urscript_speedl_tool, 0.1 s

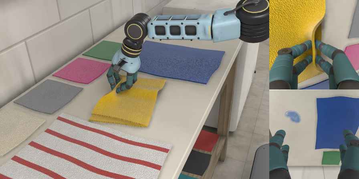R 252 256 1216, 0 100 0, -44 0 -90, 112, tips 19 -66 131, 19 66 131, -19 66 131, -19 -66 131. L -82 496 859, -35 93 14, -84 -37 39, 0, tips 19 4 132, 19 -9 130, -19 -8 131, -19 7 132. Camera 536, -3 51 86, 100 6 0

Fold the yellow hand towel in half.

speedl(in_tool([-0.003, 0.011, 0.012, 0.00, -0.04, -0.17]), a=5) # right
rq_move(0) # right
set_thumb([0.000, 0.000, 0.000]) # right
set_index([0.000, 0.000, 0.000]) # right
set_middle([0.000, 0.000, 0.000]) # right
set_ring([0.000, 0.000, 0.000]) # right
speedl(in_tool([0.000, 0.000, 0.000, 0.00, 0.00, 0.00]), a=5) # left
rq_move(255) # left
set_thumb([0.000, 0.000, 0.000]) # left
set_index([0.000, 0.000, 0.000]) # left
set_middle([0.000, 0.000, 0.000]) # left
set_ring([0.000, 0.000, 0.000]) # left
